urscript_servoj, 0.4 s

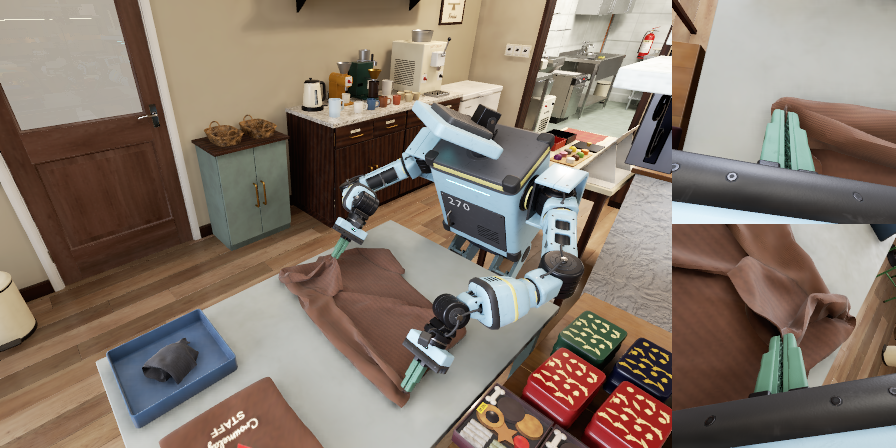R joints 80 41 -52 116 31 -87 -3, 595 -211 890, 67 0 -74, 63 -52 57, 2. L joints 109 31 -87 60 60 -50 32, 779 270 850, 63 -1 -77, -9 -99 -7, 2. Torso joints 375. Base. Camera 1288 586 1649, -56 -65 -51, -76 65 0
servoj([1.3976, 0.7176, -0.9086, 2.0182, 0.5448, -1.5116, -0.0607]) # right
rq_move(251) # right
servoj([1.8995, 0.5324, -1.5243, 1.0408, 1.0489, -0.8706, 0.5664]) # left
rq_move(249) # left
set_torso([0.375])
set_base([0.000, 0.000, 0.0000])

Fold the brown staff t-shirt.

servoj([1.3030, 0.7113, -0.9194, 2.0315, 0.5232, -1.5099, 0.0239]) # right
rq_move(255) # right
servoj([1.8828, 0.5127, -1.5229, 0.9969, 1.1061, -0.9074, 0.4797]) # left
rq_move(252) # left
set_base([0.000, 0.000, -0.0006])
